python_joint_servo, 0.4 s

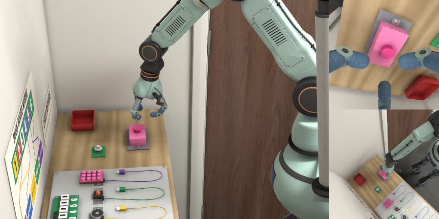R joints 2 24 108 -1 30 -18, 496 -18 109, 17 -1 -99, 95 28 16, 40, tips 0 -28 133, 24 14 132, -24 14 132. Torso joints 259. Base. Camera -68 1396 1050, 28 -81 -52, -95 -32 -1
arm.servo_j([0.031, 0.418, 1.879, -0.010, 0.524, -0.308])
arm.gripper.move(0.040)
arm.move_thumb(0.000, -0.028, 0.133)
arm.move_index(0.024, 0.014, 0.132)
arm.move_middle(-0.024, 0.014, 0.132)
torso.move(0.259)
base.move(0.000, 0.000, 0.000)

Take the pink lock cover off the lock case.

arm.servo_j([0.023, 0.556, 1.689, 0.001, 0.745, -0.311])
